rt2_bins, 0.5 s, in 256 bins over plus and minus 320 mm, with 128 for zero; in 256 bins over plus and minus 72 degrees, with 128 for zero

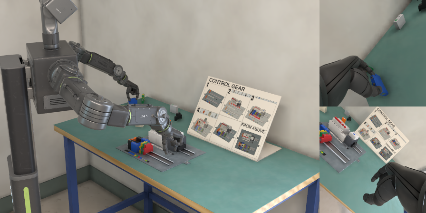R 431 -328 150, 0 1 -100, 90 43 0, 21, tips 12 16 104, 12 62 105, 5 37 62, -9 34 56, -18 33 50. L 550 573 42, 1 0 -100, -99 -15 -1, 18, tips 13 -18 105, 12 -60 106, 5 -37 62, -9 -34 56, -18 -33 50. Base. Camera -183 -1916 973, 32 88 -35, 94 -34 -1

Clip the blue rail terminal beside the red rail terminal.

0 128 128 128 128 128 128 189 128 128 128 128 128 128 128 128 128 128 128 128 128 128 128 126 118 141 128 128 129 251 128 123 126 129 132 126 128 128 127 128 128 127 128 128 127 128 128 128
